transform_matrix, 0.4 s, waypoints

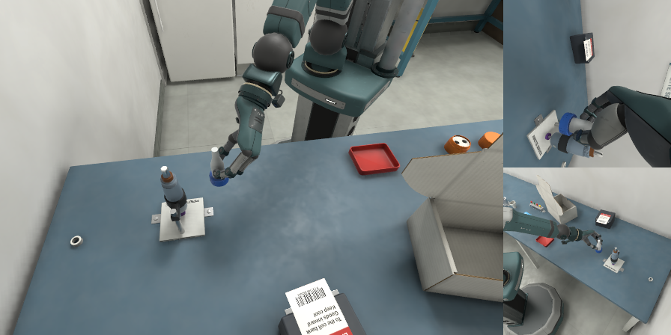R 645 115 149, 57 -39 -72, 57 82 1, 21, tips 16 28 124, 21 63 125, 4 64 126. Base. Camera 865 391 576, -47 -41 -78, -66 75 0
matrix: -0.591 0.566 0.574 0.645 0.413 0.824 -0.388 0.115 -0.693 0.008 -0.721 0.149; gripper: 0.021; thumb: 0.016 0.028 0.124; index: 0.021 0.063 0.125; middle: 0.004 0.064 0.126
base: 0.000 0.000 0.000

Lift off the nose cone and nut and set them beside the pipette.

matrix: -0.611 0.537 0.581 0.621 0.388 0.843 -0.371 0.130 -0.690 -0.001 -0.724 0.070; gripper: 0.006; thumb: 0.016 0.038 0.122; index: 0.021 0.057 0.124; middle: 0.004 0.060 0.124
